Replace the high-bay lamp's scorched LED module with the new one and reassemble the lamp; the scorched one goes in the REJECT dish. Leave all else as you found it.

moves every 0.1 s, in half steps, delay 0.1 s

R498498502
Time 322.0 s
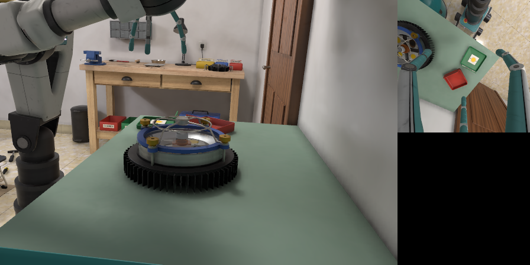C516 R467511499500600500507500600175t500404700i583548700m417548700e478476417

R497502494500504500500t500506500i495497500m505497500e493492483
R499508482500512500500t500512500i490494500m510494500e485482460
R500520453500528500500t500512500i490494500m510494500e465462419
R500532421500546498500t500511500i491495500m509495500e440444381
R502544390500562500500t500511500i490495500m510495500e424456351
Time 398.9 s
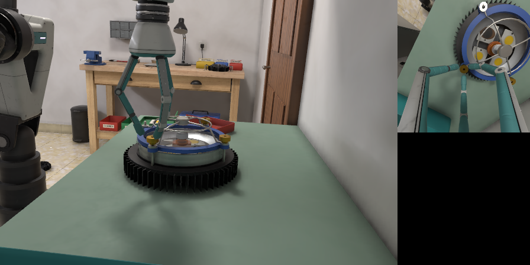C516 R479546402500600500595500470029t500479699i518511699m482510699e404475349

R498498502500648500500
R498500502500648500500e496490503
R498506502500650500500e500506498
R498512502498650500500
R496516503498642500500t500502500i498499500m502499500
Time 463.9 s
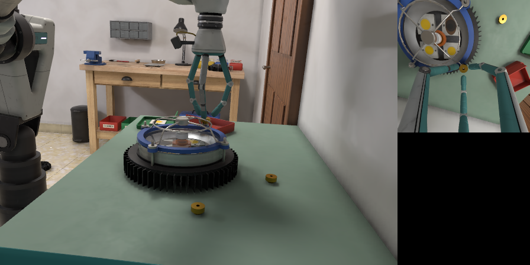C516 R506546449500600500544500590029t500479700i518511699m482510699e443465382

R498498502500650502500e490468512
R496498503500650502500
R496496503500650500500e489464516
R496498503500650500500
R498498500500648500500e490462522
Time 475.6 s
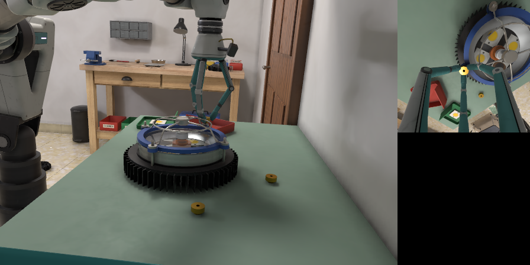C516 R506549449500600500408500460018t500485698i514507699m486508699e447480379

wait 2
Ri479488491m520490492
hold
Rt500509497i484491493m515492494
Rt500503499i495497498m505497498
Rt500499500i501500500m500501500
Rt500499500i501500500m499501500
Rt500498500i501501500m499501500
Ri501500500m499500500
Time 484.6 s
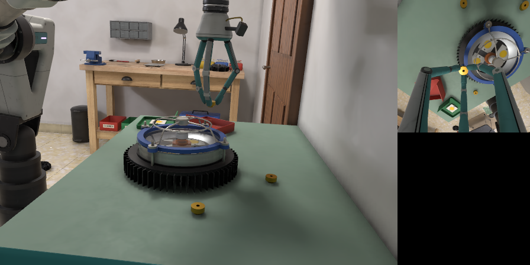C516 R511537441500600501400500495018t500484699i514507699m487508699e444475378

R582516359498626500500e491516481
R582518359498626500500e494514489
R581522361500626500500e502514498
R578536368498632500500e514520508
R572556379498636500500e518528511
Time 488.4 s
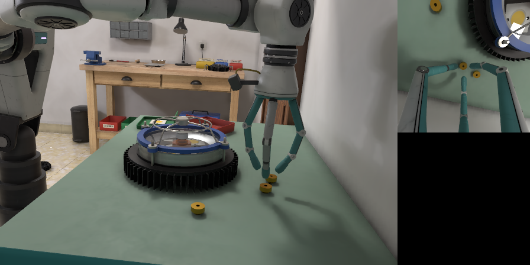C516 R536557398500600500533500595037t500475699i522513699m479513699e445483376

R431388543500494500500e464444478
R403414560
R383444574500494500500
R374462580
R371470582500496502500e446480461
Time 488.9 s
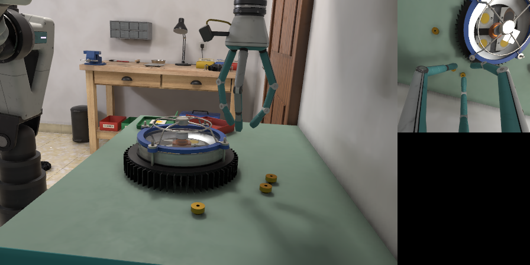C516 R518540410501600500529500596038t500475699i522513699m478513699e434474368

R371476582500496502500
R383478574
R402482563500496502500
R429486545
R455490531
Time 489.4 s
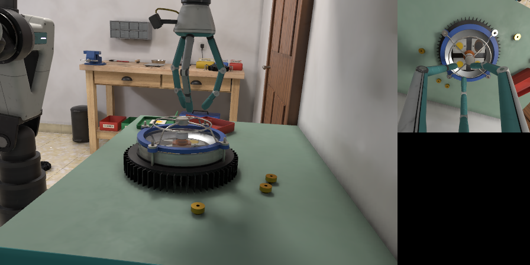C516 R495536424501600500527500596038t500475699i522513699m478513699e426470363

R477494516
hold
hold
hold
hold
R499512504
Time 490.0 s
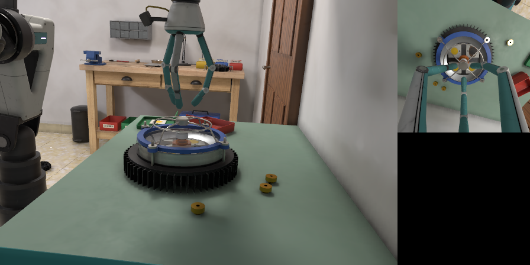C516 R492535426500600500527500596038t500475699i522513699m478513699e426470363

R501526504e504508499
R501540504
R502542502
R500536502500500500500
R498528502
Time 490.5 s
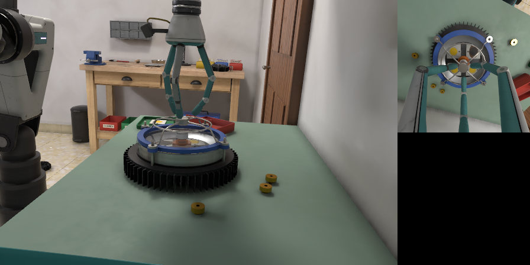C516 R493542426500600500527500596038t500475699i522513699m478513699e426472362

R498518502
hold
hold
Rt500502500i498499500m501499500
Rt500504500i496498500m503498500
R496496503i496498500
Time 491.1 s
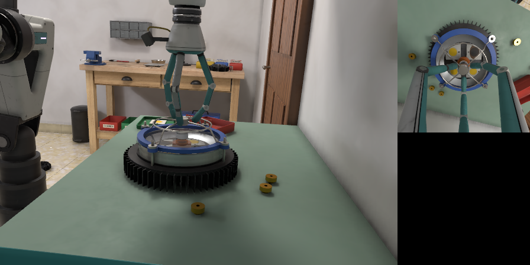C516 R493545426500600500526500596033t500477699i520512699m480512699e427474362

Rt500504500i496498500m503498500
Rt500504500i496498500m503498500
Rt500499500i496497500m503498500
R498498502t500501500i500499500m499500500
Rt500508497i491493496m508495497
Rt500517495i481488492m518490493
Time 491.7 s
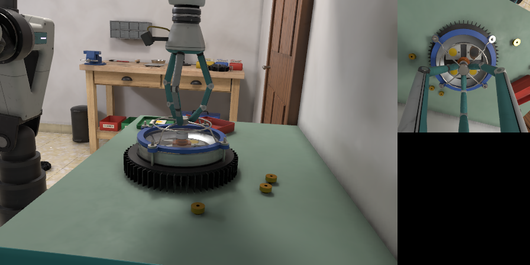C516 R493545426500600500526500596026t500480699i517510699m485509698e427473362

Rt500521493i474484489m524486490
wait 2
R498494502
R498490502
R498484502
R498482502
R498480502
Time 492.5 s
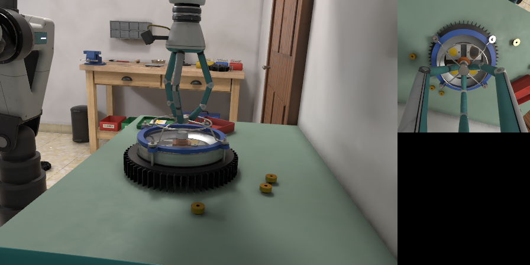C516 R493544426500600500526500596024t500481699i516510699m486509698e427473362

R498480502
R498480502
R498480502
R498482502
R498482502
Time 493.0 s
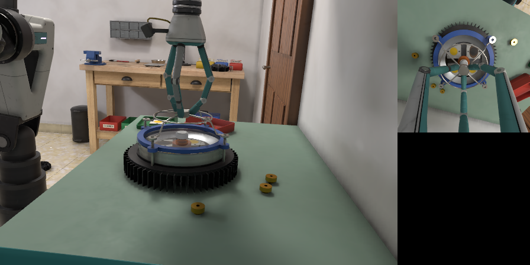C516 R493540426500600500526500596024t500481699i516510699m485509698e426472362

R496482503
R496484503
hold
hold
hold
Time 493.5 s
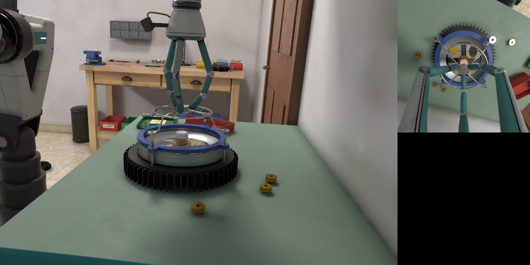C516 R493538426500600500527500596024t500481699i516510699m485509698e426471363

R503474508e501486508
R515456514
R550454538
R584470560
R616486581e595488599
R630496590e600494614
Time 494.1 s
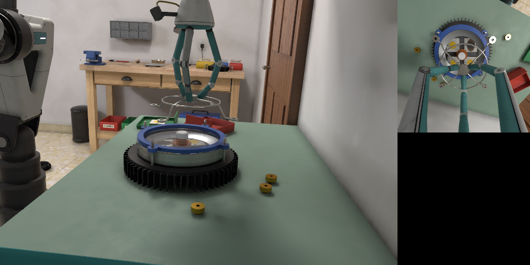C516 R502532432499600500526500596024t500481699i516510699m485509698e436467373

R633498594e599496628
R633498594
R635502591
R633508592
R623534583
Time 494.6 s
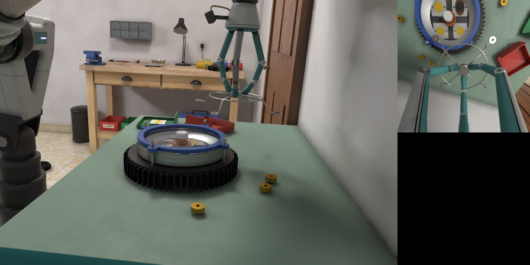C516 R533533452499600500526500596024t500481699i516510699m485509698e456468403

R605566574e561560645
R572606550e544568596
R540630527
R514628508
R500610502
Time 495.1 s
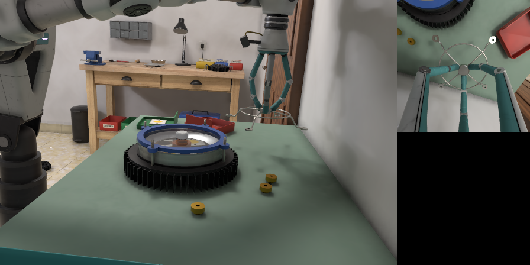C516 R548550462499600500526500596024t500481699i516510699m485509698e465481421

R498578500
R498552502
R496526503
hold
hold
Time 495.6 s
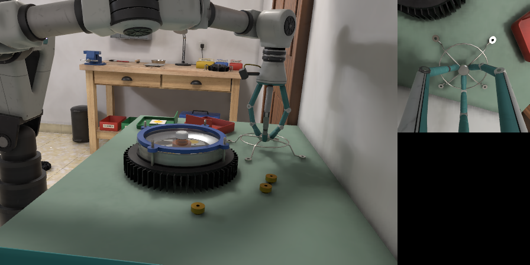C516 R548565462500600500526500596024t500481699i516510699m485509698e466487419

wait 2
Rt500514496i482488493m518490493
Rt500505499i494496498m506496498
Rt500499500i501500500m499500500
Rt500499500i501501500m499501500
Rt500498500i501501500m499501500
Rt500498500i502501500m498501500
Rt500498500m498501500
Rt500498500
hold
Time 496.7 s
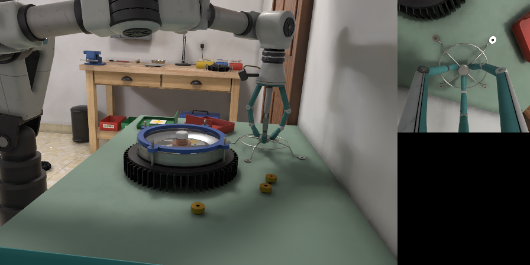C516 R548565462500600500526500596033t500476699i520513699m482511699e466487419

hold
R498498500
hold
Ri501500500m499500500
Rt500501500m499501500
Ri501500500
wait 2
R496480503
R494456501e500480510
R487420496e492460501
R473394487t500498500i502501500m498501500e485444484
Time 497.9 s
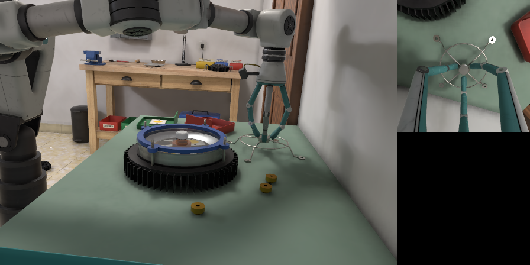C516 R548560462500600500526500596034t500477699i520513699m481512699e465484419

R441396466m497501500e470440434
R408414441t500498501i502500500m497501501
R380446422e435452355
R366468413t500499500e424466349
R360484412e414480353
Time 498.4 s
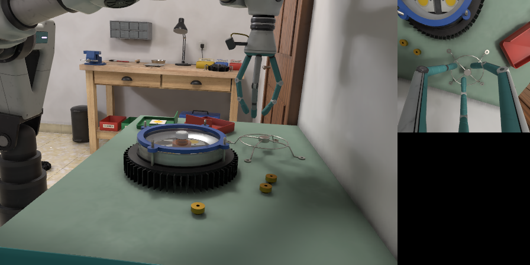C516 R530544450501600500527500596040t500474700i523513699m477513700e454472396

R358492412e408490362
R358492414e404496373
R361490418e400502384
R377492427e407510401
R397494437e421516421
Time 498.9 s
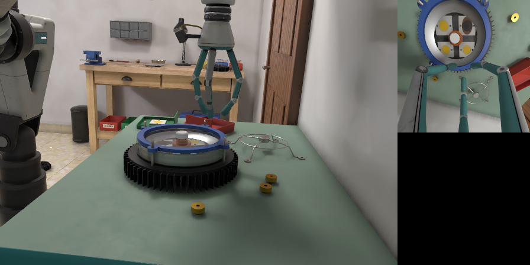C516 R504542433501600500527499596040t500474699i523513699m477513700e434470369

R429496458e446514449
R457496475e466508470
R478498490
hold
hold
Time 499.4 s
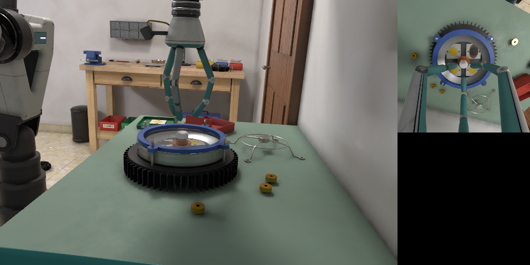C516 R492542425500600500526500596040t500474699i523513699m477513700e426472362

hold
hold
hold
R498512502
R498530502
R498548502
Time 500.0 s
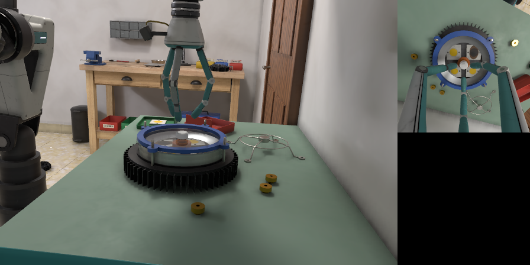C516 R492545426500600500526500596040t500474699i523513699m477513700e426472362

R500552502
R498546502
R498534502
R498520502
hold
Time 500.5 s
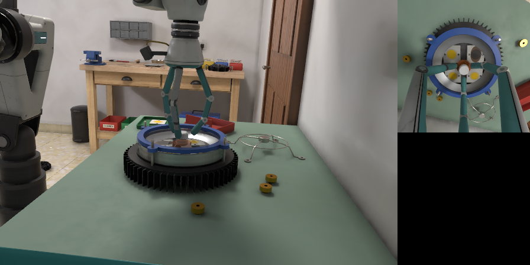C516 R492553425500600500527500596040t500474699i523513699m477513700e427477361

hold
Rt500502500i498499500m503499500
Rt500508500i493496500m508496500
Rt500501500i498499500m502499500
Rt500507498i490494497m510494497
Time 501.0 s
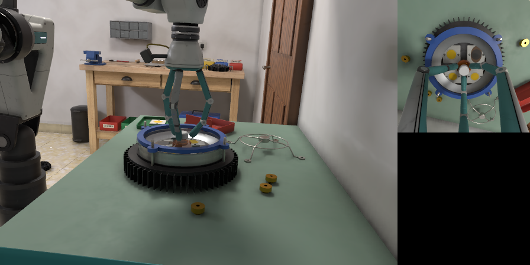C516 R493554425500600500526500596029t500479699i518510699m482510700e427477361

Rt500502500i498499500m502498500
Rt500503501i501501501m503498501
Rt500503499i493497498m507497498
Rt500514495i480489492m520489491
R496498503t500517493i476486490m524486489
Ri478487491
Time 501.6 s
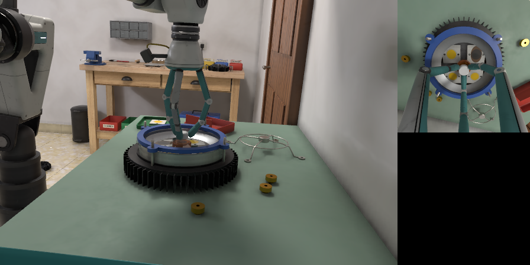C516 R493554425500600500526500596022t500482698i516509699m486508699e427477361

Ri478487491
Rt500516495i477487491m524486490
Rt500517494i476487490m524486489
Rm525485488
Rt500518494i475486490m526485488
R498494502i474486489m527484487
R498488502t500519493
R498484502t500520493i473485488m528483486
R498480502i472484488m529483486
R498480502t500521492i471484487m530483485
